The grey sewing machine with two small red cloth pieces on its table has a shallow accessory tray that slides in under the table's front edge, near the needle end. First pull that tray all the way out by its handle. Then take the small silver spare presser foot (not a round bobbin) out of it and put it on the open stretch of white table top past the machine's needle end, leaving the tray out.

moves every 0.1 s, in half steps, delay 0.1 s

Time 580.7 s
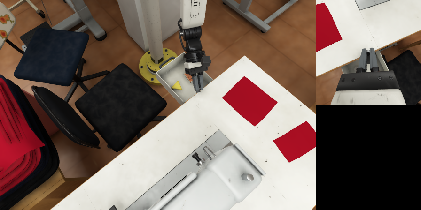C569 R528654319512561422405485473007

R583496418492524478500
R569514430494520481500
R553530449497514487500
R529534472498506491500
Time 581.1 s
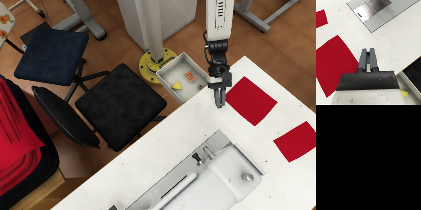C569 R544655303507557418401498490007

R509530489
R500518497
R500506500
hold
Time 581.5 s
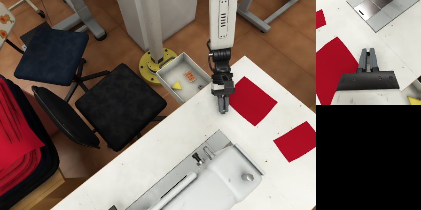C569 R546660300507556417400500491007

hold
R500500500500500500525
hold
hold
hold
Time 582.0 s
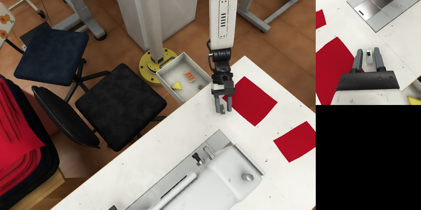C569 R546660300507556417400500491032

R500490506
R499472514
R498450523
R494434526
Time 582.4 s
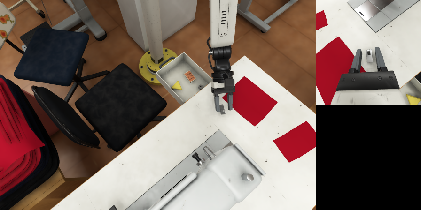C569 R546657302507556417400500491032

R491424529
R488422526
R490432522
R490450516
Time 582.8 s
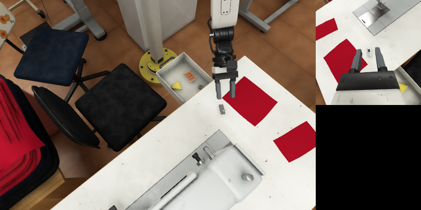C569 R545642308508556417400501491032

R495472510
R497488503
hold
hold
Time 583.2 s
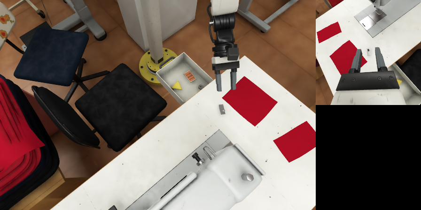C569 R543635310507556417400500491032

hold
hold
hold
hold
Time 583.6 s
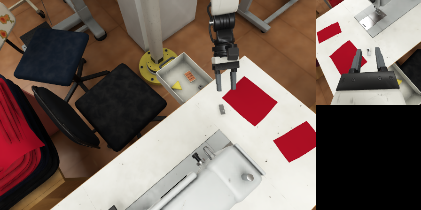C569 R543635310507556417400500491032

hold
hold
hold
hold
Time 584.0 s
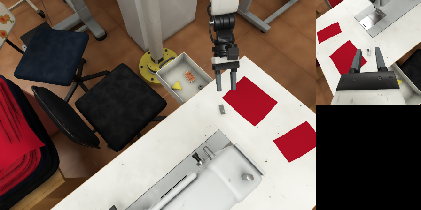C569 R543635310507556417400500491032

done
